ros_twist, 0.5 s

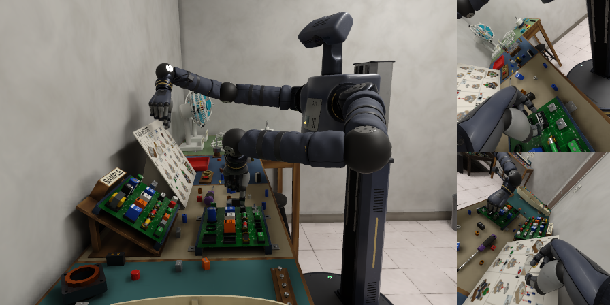R 646 -101 263, 0 0 -100, 18 98 0, 8, tips 15 31 124, 15 63 126, 7 44 74, -10 40 66, -21 39 59. L 425 196 61, 0 1 -100, 17 99 1, 12, tips 15 -27 125, 15 -65 126, 7 -44 74, -10 -40 66, -22 -39 60. Base. Camera 594 1065 401, -15 -97 -21, -99 16 -3

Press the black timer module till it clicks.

right_twist: {linear: {x: 0.000, y: 0.000, z: 0.000}, angular: {x: 0.00, y: 0.00, z: 0.00}}
right_gripper: {position: 0.008}
right_thumb: {thumb_x: 0.000, thumb_y: 0.000, thumb_z: 0.000}
right_index: {index_x: 0.000, index_y: 0.000, index_z: 0.000}
right_middle: {middle_x: 0.000, middle_y: 0.000, middle_z: 0.000}
right_ring: {ring_x: 0.000, ring_y: 0.000, ring_z: 0.000}
right_little: {little_x: 0.000, little_y: 0.000, little_z: 0.000}
left_twist: {linear: {x: 0.001, y: 0.001, z: -0.001}, angular: {x: 0.00, y: 0.00, z: 0.00}}
left_gripper: {position: 0.000}
left_thumb: {thumb_x: 0.001, thumb_y: -0.006, thumb_z: -0.002}
left_index: {index_x: 0.003, index_y: 0.007, index_z: -0.004}
left_middle: {middle_x: 0.000, middle_y: 0.000, middle_z: 0.000}
left_ring: {ring_x: 0.000, ring_y: 0.000, ring_z: 0.000}
left_little: {little_x: 0.001, little_y: -0.001, little_z: -0.002}
cmd_vel: {linear: {x: 0.000, y: 0.000}, angular: {z: 0.000}}
